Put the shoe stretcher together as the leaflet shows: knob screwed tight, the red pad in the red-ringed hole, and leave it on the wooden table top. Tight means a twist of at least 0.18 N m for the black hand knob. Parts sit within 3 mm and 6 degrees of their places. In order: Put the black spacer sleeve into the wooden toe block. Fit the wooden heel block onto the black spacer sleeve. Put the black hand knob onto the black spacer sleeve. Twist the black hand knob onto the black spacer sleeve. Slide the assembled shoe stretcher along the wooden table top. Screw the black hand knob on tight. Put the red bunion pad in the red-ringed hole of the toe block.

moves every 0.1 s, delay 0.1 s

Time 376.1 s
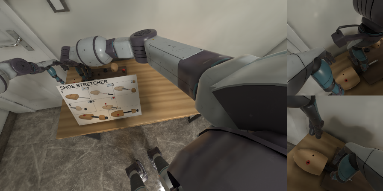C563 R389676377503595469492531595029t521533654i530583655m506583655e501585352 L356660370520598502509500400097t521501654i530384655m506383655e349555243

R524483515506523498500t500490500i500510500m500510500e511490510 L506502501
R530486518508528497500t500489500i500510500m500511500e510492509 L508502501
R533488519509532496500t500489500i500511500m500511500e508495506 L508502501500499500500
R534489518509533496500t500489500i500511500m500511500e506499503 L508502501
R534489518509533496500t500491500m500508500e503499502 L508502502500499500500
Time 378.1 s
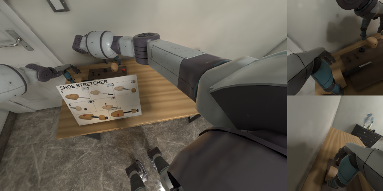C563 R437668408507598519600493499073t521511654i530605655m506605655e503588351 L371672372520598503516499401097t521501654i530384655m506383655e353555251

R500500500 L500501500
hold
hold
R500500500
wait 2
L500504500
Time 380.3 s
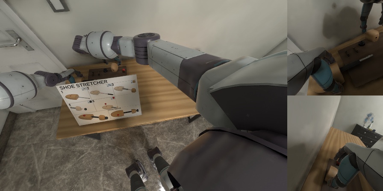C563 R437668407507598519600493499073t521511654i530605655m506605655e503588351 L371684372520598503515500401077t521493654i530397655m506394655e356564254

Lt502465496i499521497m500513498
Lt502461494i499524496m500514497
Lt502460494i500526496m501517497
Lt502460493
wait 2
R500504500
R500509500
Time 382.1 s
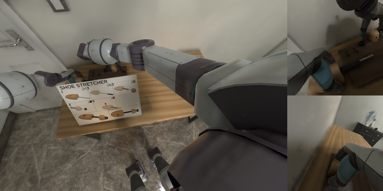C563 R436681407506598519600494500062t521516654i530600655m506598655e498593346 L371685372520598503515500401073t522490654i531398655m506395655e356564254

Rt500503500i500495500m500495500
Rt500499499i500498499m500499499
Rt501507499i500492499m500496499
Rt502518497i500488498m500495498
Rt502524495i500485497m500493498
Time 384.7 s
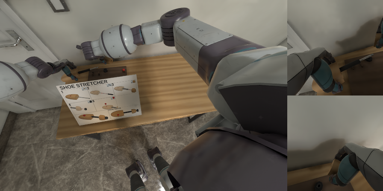C563 R430659407487598517544490589050t521522653i529593655m506592654e534573366 L372663375519598507538499407073t522490654i531398655m506395655e351557246

R494489501500467500500e533483507 L501487502500494500500
R494488503500467501500e532482506 L501487502500494500500
R495489502500468501500e530483504 L502487502499493500500
R494488502500468501500e527483503 L502486503499493500500
R494488502500469501500e522483503 L502486503500494500500
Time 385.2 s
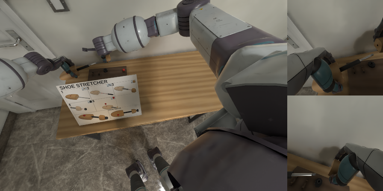C563 R427654407481598509488488599050t520522653i529593655m506592654e549564369 L373656376519598509548499412073t522490654i531398655m506395655e351556246

R492491501500472501500e515484503 L502490502500495500500
R489492499500477501500 L501492502500496500500
R486493496500484501500 L500493501500497501500
R485496493499492501500 L500497500
R487499492499497501500 L501499500499499500500
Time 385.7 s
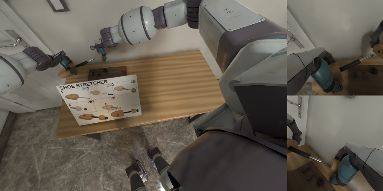C563 R422650406480598501447488584050t520522653i529593655m506592654e554556370 L374651378518598511555499417073t522490654i531398655m506395655e350555246

R490498495
R495499498 L500498500500500500500
Lt503460494m499516497e500497500
hold
hold
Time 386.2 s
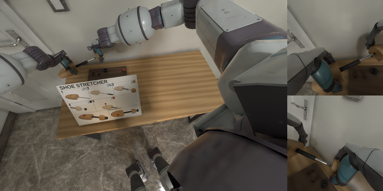C563 R418649404479598500444488582050t520522653i529593655m506592654e552557370 L374651377518598511556499417073t522490654i531398655m506395655e351554246

hold
R499499499500500499500
R497498498499500498500
R496497497499501498500
R496498496499501498500
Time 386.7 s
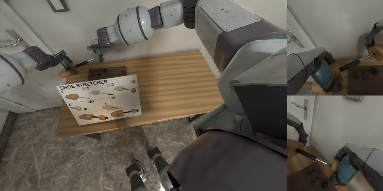C563 R417649403480598499444489582050t520522653i529593655m506592654e551557370 L374651378518598511556499417073t522490654i530398655m505395655e351554247

R495499496
R495499497500500499500e492496501
R495500497
R495499496
R496500496
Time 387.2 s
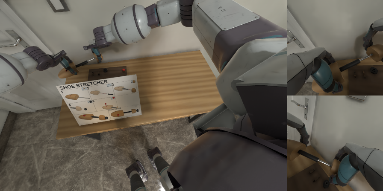C563 R415649402482598499445491583050t520522653i529593655m506592654e547555371 L374651377518598511556499417073t522490654i530398655m505395655e351554247

R496499497
R496500497
R495500497
R496500497
R496500497
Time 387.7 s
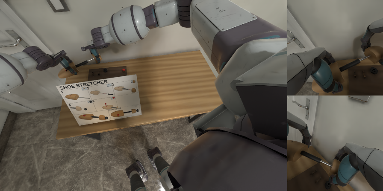C563 R413649400482598499445491583050t520522653i529593655m506592654e545556371 L374651378518598511556499417073t522490654i530398655m505395655e351554247

hold
hold
hold
R496499497
R491499493t503524495i500484497m500492499
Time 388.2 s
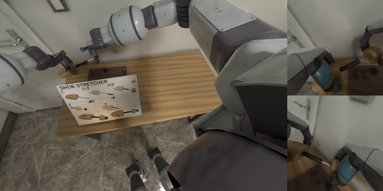C563 R412649399482598499445491583050t520522653i529593655m506592654e545556371 L374651378518598511556499417073t522490654i530398655m505395655e351554247

R484500489e485500499
R481501488e482500498
R483501489
R489502492
R495503496
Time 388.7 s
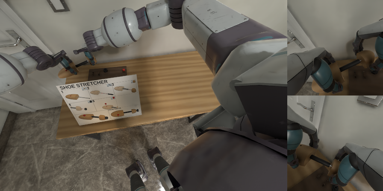C563 R404649395482598499445491583050t521522653i530593655m505592655e538557370 L374651378518598511556499417073t522490654i530398655m505395655e351554247

R498503499t502518497i500488498m501494499
R499501500t501506499i500496499m500498499
Rt500499500i500501500m499500500 Lt502460493m501516497
Rm500501500
Ri500501500m500501500
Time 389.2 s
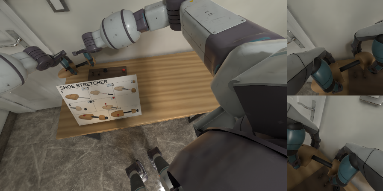C563 R403650394482598499445491583053t521520653i530594655m505593655e536558370 L374651378518598510556499417073t522490654i530398655m505395654e351554247

Rt501500500i500501500m500501500
Rt500498500i500503500m500503500
Rt500494500i500506500m500507500
Rt500491500i500509500m500510500
Ri500508500m500509500
Rt501496500i500504500
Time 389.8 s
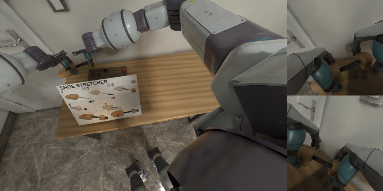C563 R403650394482598499445491583066t521514653i530601655m505600655e536558370 L374651378518598510556499417073t522490654i531398655m506395654e351554247

Rm501502500
hold
hold
hold
hold
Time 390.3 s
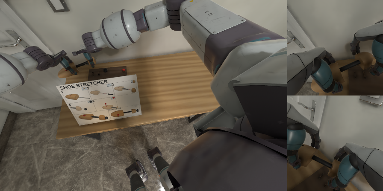C563 R403650394482598499445491583074t521510653i530605655m506605655e536558370 L374651378518598510556499417073t522490654i531398655m506395654e351554247

hold
R501495500
R502490500
R504481500
R505476500e507483503
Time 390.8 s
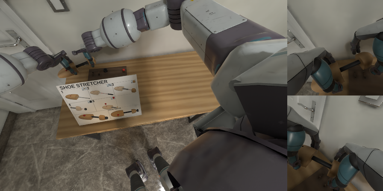C563 R403649394482598499445491583074t521510653i530605655m506605655e537557370 L374651378518598510556499417073t522490654i531398655m506395654e351554247

R505472500t500501500e508480503
R505473500e508482503
R504479500e507487502
R503486500
R501492500
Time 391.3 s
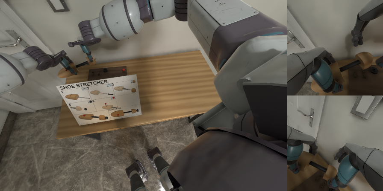C563 R406636394482598499445491583074t521511653i530605655m506605655e541549371 L374651378518598510556499417073t522490654i531398655m506395654e351554247

hold
hold
hold
hold
hold
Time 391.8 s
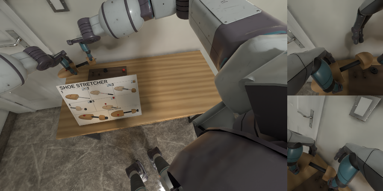C563 R406634394482598499445491583074t521511653i530605655m506605655e542548371 L374651378518598510556499417073t522490654i531398655m506395654e351554247

hold
Rt500497501i499505501m500492497
Rt500489501i496513501m500473486
Rt500481500i494516500m501457464
Rt500480498i493515498m502461449
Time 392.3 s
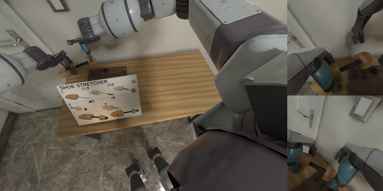C563 R406634394482598499445491583075t521507654i529612656m506594650e541548371 L374651378518598510556499417073t522490654i531398655m506395654e351554247

Ri495511497m502478460
Rt500494498
Rm501498492
Rm500500494
hold
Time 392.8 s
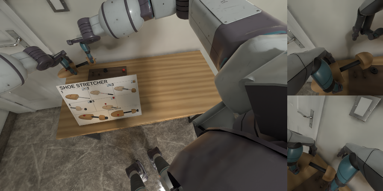C563 R406634394482598499445491583084t521487652i521629653m508554598e541548371 L374651378518598510556499417073t522490654i531398655m506395654e351554247

hold
R505503503498501502500t500507502i500492502 L500497495501497499500
R510507506497502504500t500511502i500488502 L501495490502494498500
R517515509495503508500t500513501i500487501 L501493484504491497500
R520520510493504512500t500512500i500489500 L502490482505489496500
